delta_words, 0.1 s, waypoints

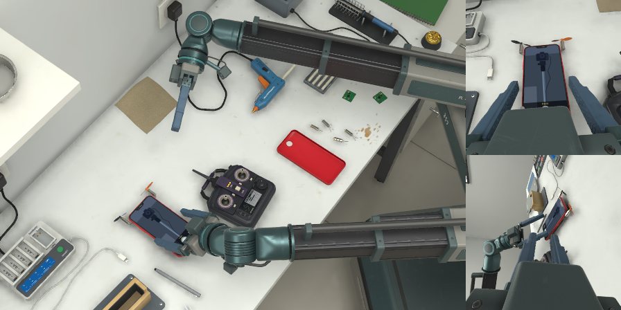R -76 1509 927, -21 31 -93, -11 93 34, 22. L -78 1592 709, -60 66 45, 60 0 80, 80. Camera 1636, 3 87 49, 100 -3 0

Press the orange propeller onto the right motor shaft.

R near 1 tipaway 0 L right 29 up 32 near 23 tipaway 5 tipleft 8
